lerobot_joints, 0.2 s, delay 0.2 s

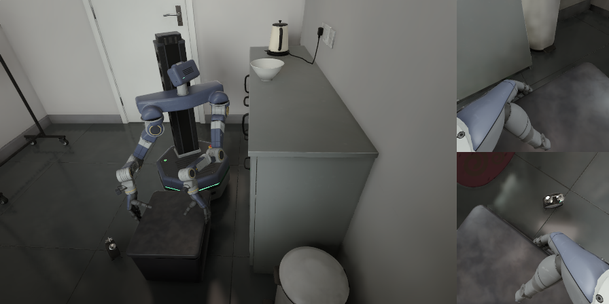R joints 96 37 -70 104 45 -92 106, 421 -402 312, 56 56 -61, -13 -67 -73, 96, tips 15 -12 123, 21 108 123, 4 106 125, -12 107 122, -28 104 102. L joints -35 54 -19 50 -9 -87 112, 566 -159 307, 16 -46 -87, -58 -76 29, 96, tips 15 12 123, 21 -106 124, 4 -106 125, -13 -107 122, -28 -104 102. Torso joints 10. Camera 1431 -327 1353, -74 32 -59, 42 91 -4
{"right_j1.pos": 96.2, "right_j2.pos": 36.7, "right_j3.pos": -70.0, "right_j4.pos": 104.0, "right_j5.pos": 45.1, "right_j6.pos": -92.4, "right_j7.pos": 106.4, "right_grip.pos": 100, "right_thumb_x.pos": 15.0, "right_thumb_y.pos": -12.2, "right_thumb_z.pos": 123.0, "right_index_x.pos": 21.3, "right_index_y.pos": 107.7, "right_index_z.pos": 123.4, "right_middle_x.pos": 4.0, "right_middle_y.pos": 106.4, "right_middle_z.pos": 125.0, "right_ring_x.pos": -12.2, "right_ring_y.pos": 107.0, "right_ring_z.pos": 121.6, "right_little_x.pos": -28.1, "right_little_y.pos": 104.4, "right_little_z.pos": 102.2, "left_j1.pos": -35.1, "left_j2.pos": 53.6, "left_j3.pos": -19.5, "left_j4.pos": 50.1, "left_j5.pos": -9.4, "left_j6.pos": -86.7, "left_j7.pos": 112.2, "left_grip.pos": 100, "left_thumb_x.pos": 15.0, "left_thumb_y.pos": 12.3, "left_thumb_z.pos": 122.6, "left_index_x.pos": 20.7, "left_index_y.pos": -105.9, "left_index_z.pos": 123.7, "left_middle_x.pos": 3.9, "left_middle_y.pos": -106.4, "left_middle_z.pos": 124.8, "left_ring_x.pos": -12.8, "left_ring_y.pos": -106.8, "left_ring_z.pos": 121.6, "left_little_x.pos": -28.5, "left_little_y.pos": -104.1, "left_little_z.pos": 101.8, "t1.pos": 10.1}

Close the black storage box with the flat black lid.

{"right_j1.pos": 90.9, "right_j2.pos": 37.5, "right_j3.pos": -69.1, "right_j4.pos": 101.3, "right_j5.pos": 45.9, "right_j6.pos": -91.3, "right_j7.pos": 108.9, "right_grip.pos": 93, "right_thumb_x.pos": 14.9, "right_thumb_y.pos": -12.0, "right_thumb_z.pos": 123.1, "right_index_x.pos": 21.1, "right_index_y.pos": 111.0, "right_index_z.pos": 121.2, "right_middle_x.pos": 4.7, "right_middle_y.pos": 75.6, "right_middle_z.pos": 125.6, "right_ring_x.pos": -12.2, "right_ring_y.pos": 106.7, "right_ring_z.pos": 121.7, "right_little_x.pos": -28.2, "right_little_y.pos": 104.3, "right_little_z.pos": 102.2, "left_j1.pos": -34.9, "left_j2.pos": 55.5, "left_j3.pos": -17.9, "left_j4.pos": 44.9, "left_j5.pos": -6.6, "left_j6.pos": -82.9, "left_j7.pos": 110.5, "left_grip.pos": 92, "left_thumb_x.pos": 15.0, "left_thumb_y.pos": 12.7, "left_thumb_z.pos": 123.5, "left_index_x.pos": 20.6, "left_index_y.pos": -90.9, "left_index_z.pos": 127.7, "left_middle_x.pos": 4.1, "left_middle_y.pos": -87.3, "left_middle_z.pos": 126.2, "left_ring_x.pos": -12.3, "left_ring_y.pos": -105.7, "left_ring_z.pos": 121.8, "left_little_x.pos": -28.5, "left_little_y.pos": -104.1, "left_little_z.pos": 101.8, "t1.pos": 10.2}
